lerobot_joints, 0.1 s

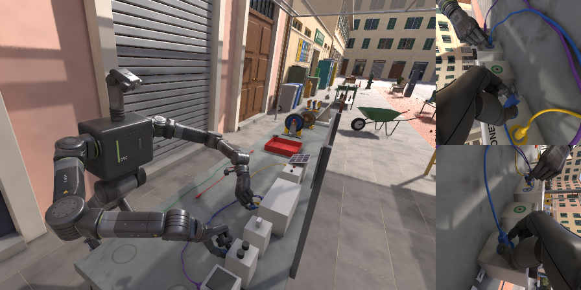R joints 77 30 -74 66 100 -43 -87, 677 -104 59, 65 7 -75, -9 100 1, 0, tips 25 43 120, 15 67 126, 7 45 62, -10 43 56, -22 42 51. L joints 73 43 -70 81 89 -42 -75, 644 172 62, 66 1 -75, -2 100 0, 5, tips 15 -34 124, 16 -62 125, 7 -45 62, -10 -43 56, -22 -42 51. Torso joints 270. Base. Camera 894 -563 653, -47 80 -38, 85 53 5
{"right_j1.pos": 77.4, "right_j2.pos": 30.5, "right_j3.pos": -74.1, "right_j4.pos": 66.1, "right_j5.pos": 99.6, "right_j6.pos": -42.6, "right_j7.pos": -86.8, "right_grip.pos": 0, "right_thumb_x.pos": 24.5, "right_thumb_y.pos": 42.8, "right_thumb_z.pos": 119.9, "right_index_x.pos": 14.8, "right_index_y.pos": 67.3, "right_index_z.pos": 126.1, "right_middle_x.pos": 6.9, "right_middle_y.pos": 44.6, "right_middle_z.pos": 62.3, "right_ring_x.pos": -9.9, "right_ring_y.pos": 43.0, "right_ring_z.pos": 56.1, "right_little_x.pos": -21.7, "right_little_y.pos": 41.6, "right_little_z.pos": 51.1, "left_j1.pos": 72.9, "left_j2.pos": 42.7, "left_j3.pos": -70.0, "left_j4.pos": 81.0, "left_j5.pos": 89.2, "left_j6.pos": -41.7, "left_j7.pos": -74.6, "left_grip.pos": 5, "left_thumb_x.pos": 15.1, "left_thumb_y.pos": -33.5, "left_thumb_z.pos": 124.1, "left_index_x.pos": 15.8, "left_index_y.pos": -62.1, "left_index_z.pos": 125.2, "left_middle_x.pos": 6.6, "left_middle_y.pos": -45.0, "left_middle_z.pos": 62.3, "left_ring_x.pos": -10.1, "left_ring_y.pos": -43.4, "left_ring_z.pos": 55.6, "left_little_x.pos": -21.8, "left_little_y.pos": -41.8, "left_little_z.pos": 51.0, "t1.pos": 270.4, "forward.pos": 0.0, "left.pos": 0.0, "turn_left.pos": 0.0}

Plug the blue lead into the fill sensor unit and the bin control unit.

{"right_j1.pos": 77.9, "right_j2.pos": 31.5, "right_j3.pos": -75.3, "right_j4.pos": 68.3, "right_j5.pos": 98.2, "right_j6.pos": -40.9, "right_j7.pos": -83.8, "right_grip.pos": 0, "right_thumb_x.pos": 25.2, "right_thumb_y.pos": 46.2, "right_thumb_z.pos": 118.4, "right_index_x.pos": 16.4, "right_index_y.pos": 61.6, "right_index_z.pos": 125.2, "right_middle_x.pos": 6.9, "right_middle_y.pos": 44.7, "right_middle_z.pos": 62.2, "right_ring_x.pos": -10.0, "right_ring_y.pos": 43.1, "right_ring_z.pos": 55.7, "right_little_x.pos": -21.3, "right_little_y.pos": 41.6, "right_little_z.pos": 51.2, "left_j1.pos": 73.1, "left_j2.pos": 42.7, "left_j3.pos": -69.9, "left_j4.pos": 81.1, "left_j5.pos": 89.2, "left_j6.pos": -41.8, "left_j7.pos": -74.5, "left_grip.pos": 0, "left_thumb_x.pos": 14.9, "left_thumb_y.pos": -40.6, "left_thumb_z.pos": 122.1, "left_index_x.pos": 16.9, "left_index_y.pos": -53.9, "left_index_z.pos": 122.3, "left_middle_x.pos": 6.6, "left_middle_y.pos": -44.8, "left_middle_z.pos": 63.0, "left_ring_x.pos": -10.2, "left_ring_y.pos": -43.7, "left_ring_z.pos": 55.4, "left_little_x.pos": -21.4, "left_little_y.pos": -41.8, "left_little_z.pos": 51.0, "t1.pos": 268.7, "forward.pos": 0.5, "left.pos": 0.0, "turn_left.pos": 0.0}
